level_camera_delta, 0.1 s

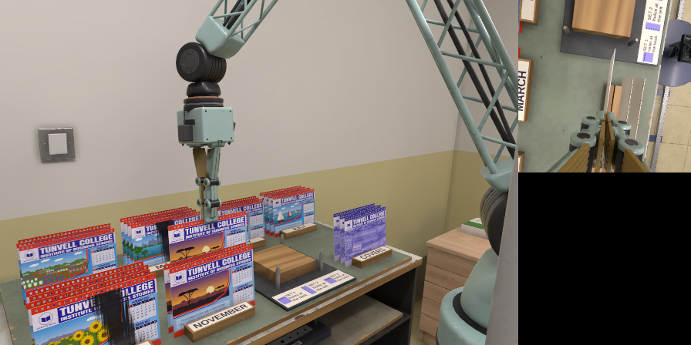R -110 267 839, 6 99 -9, 62 -10 -77, 0. Camera 498, 0 20 98, 100 -2 0

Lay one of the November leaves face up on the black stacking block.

R512497529501500499500
